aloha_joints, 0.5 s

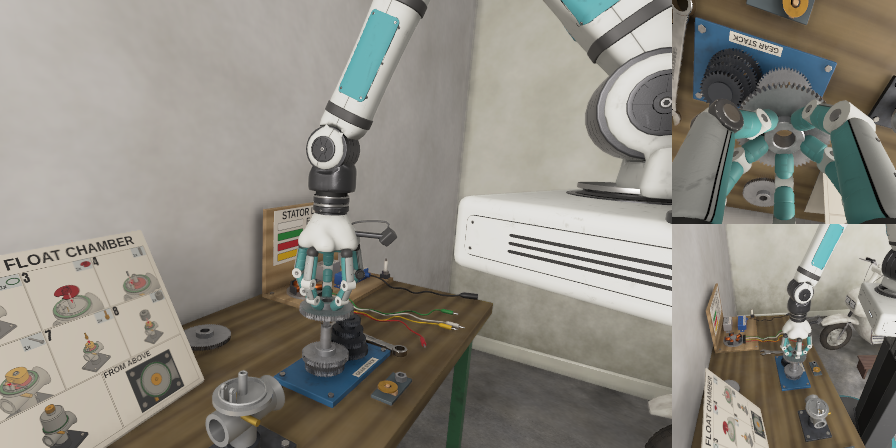R joints -28 29 127 1 24 -45, 423 191 148, 0 0 -100, 32 95 0, 30, tips 0 -23 146, 22 -7 146, 14 19 146, -13 19 146, -21 -7 146. Torso joints 855. Base. Camera -99 594 400, 77 -61 -18, -62 -79 4
[-0.480, 0.503, 2.212, 0.010, 0.424, -0.778, 0.19, 0.000, -0.023, 0.146, 0.022, -0.007, 0.146, 0.014, 0.019, 0.146, -0.013, 0.019, 0.146, -0.021, -0.007, 0.146, 0.855, 0.000, 0.000, 0.000]

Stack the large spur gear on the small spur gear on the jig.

[-0.480, 0.548, 2.203, 0.003, 0.389, -0.775, 0.09, 0.000, -0.007, 0.138, 0.000, -0.001, 0.134, -0.001, 0.000, 0.133, 0.001, 0.000, 0.133, -0.001, 0.000, 0.134, 0.856, 0.000, 0.000, 0.000]
